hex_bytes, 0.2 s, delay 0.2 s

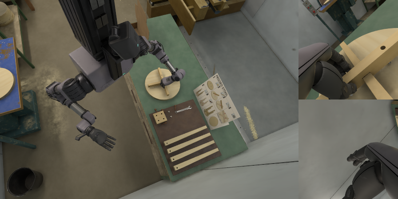R -209 1035 177, 49 -83 -28, 68 56 -47, 96, tips 15 -12 123, 26 105 124, 5 106 125, -16 106 122, -40 102 103. L 226 1471 807, -4 100 2, 99 3 14, 14, tips 15 -34 124, 22 -64 125, 5 -62 125, -12 -60 121, -31 -59 109. Base. Camera 2409, 5 92 40, 100 -5 0

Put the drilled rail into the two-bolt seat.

800800800800800800000800800800800800800800800800800800800800800800802813803800800800FFF800800800800800800800800800800800800800800800800800800
